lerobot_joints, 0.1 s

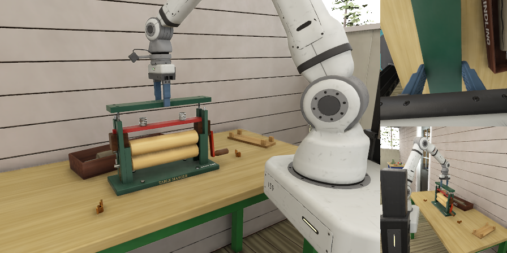R joints 47 20 104 0 56 -67, 403 -370 263, 0 -1 -100, 35 -94 1, 57. Torso joints 511. Base. Camera 449 494 390, -15 -96 -24, -99 16 -2
{"j1.pos": 47.1, "j2.pos": 20.4, "j3.pos": 103.7, "j4.pos": -0.3, "j5.pos": 55.6, "j6.pos": -67.4, "grip.pos": 52, "t1.pos": 510.6, "forward.pos": 0.0, "left.pos": 0.0, "turn_left.pos": 0.0}

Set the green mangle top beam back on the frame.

{"j1.pos": 47.1, "j2.pos": 20.5, "j3.pos": 103.7, "j4.pos": -0.3, "j5.pos": 55.4, "j6.pos": -67.4, "grip.pos": 43, "t1.pos": 510.7, "forward.pos": 0.0, "left.pos": 0.0, "turn_left.pos": 0.0}
